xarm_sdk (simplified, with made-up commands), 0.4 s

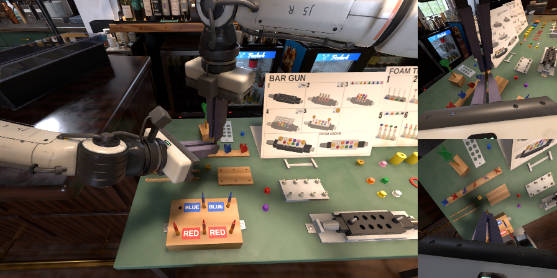R 471 -10 1065, 0 0 -100, -57 -82 0, 6. L 463 -2 1021, 59 -63 -50, -73 -68 0, 7. Base. Camera 152 2 1351, 72 1 -69, 2 -100 0
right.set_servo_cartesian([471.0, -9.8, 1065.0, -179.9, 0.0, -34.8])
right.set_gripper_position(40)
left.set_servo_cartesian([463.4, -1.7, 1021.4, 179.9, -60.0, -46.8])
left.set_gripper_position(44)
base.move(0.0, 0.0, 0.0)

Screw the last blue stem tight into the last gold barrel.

right.set_servo_cartesian([471.1, -9.9, 1065.1, -180.1, 0.1, -89.5])
right.set_gripper_position(0)
left.set_servo_cartesian([463.7, -1.8, 1021.3, 179.9, -59.9, -46.8])
left.set_gripper_position(0)
